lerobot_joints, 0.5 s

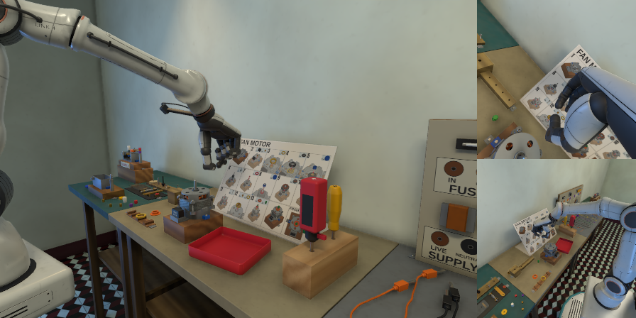R joints 25 6 107 19 42 -62, 620 -171 175, 3 -2 -100, 100 9 2, 5, tips 25 47 154, 25 85 156, 9 61 104, -14 57 93, -30 56 84. Torso joints 399. Base. Camera -80 -742 366, 81 56 -17, 57 -82 -1
{"j1.pos": 25.2, "j2.pos": 5.6, "j3.pos": 107.3, "j4.pos": 19.4, "j5.pos": 42.0, "j6.pos": -61.6, "grip.pos": 4, "thumb_x.pos": 24.6, "thumb_y.pos": 46.9, "thumb_z.pos": 153.5, "index_x.pos": 25.3, "index_y.pos": 84.6, "index_z.pos": 156.0, "middle_x.pos": 8.8, "middle_y.pos": 61.4, "middle_z.pos": 104.4, "ring_x.pos": -14.1, "ring_y.pos": 56.9, "ring_z.pos": 92.9, "little_x.pos": -30.1, "little_y.pos": 55.6, "little_z.pos": 83.7, "t1.pos": 398.6, "forward.pos": 0.0, "left.pos": 0.0, "turn_left.pos": 0.0}

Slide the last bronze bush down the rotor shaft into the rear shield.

{"j1.pos": 20.2, "j2.pos": 12.7, "j3.pos": 101.7, "j4.pos": 26.5, "j5.pos": 51.9, "j6.pos": -85.4, "grip.pos": 5, "thumb_x.pos": 24.6, "thumb_y.pos": 46.3, "thumb_z.pos": 154.4, "index_x.pos": 24.7, "index_y.pos": 86.4, "index_z.pos": 156.7, "middle_x.pos": 8.8, "middle_y.pos": 61.5, "middle_z.pos": 105.8, "ring_x.pos": -14.2, "ring_y.pos": 57.0, "ring_z.pos": 94.3, "little_x.pos": -29.6, "little_y.pos": 55.9, "little_z.pos": 85.2, "t1.pos": 398.6, "forward.pos": -0.1, "left.pos": -0.2, "turn_left.pos": 0.0}
